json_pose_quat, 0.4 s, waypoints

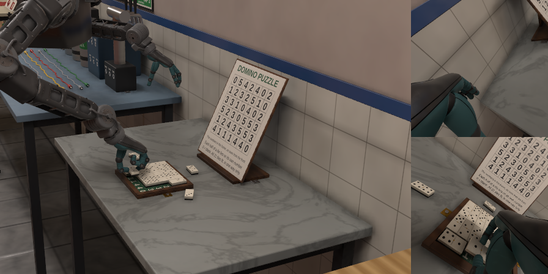R 279 -288 35, -1 -1 -100, 86 50 -1, 11, tips 17 28 107, 17 64 109, 6 45 63, -11 43 56. L 295 352 155, 0 0 -100, -100 0 0, 96, tips 15 12 123, 21 -106 124, 4 -106 125, -13 -107 122. Camera 586 -1941 755, -5 94 -34, 100 6 2
{"right": {"position": [0.279, -0.288, 0.035], "rotation": [0.001, -0.498, -0.867, 0.004], "gripper": 0.011, "thumb": [0.017, 0.028, 0.107], "index": [0.017, 0.064, 0.109], "middle": [0.006, 0.045, 0.063], "ring": [-0.011, 0.043, 0.056]}, "left": {"position": [0.295, 0.352, 0.155], "rotation": [0.000, 0.707, -0.707, 0.000], "gripper": 0.096, "thumb": [0.015, 0.012, 0.123], "index": [0.021, -0.106, 0.124], "middle": [0.004, -0.106, 0.125], "ring": [-0.013, -0.107, 0.122]}}

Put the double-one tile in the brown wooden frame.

{"right": {"position": [0.281, -0.291, 0.031], "rotation": [0.002, -0.498, -0.867, 0.003], "gripper": 0.000, "thumb": [0.017, 0.033, 0.104], "index": [0.019, 0.056, 0.106], "middle": [0.006, 0.044, 0.064], "ring": [-0.011, 0.043, 0.055]}, "left": {"rotation": [0.000, 0.708, -0.706, 0.000]}}
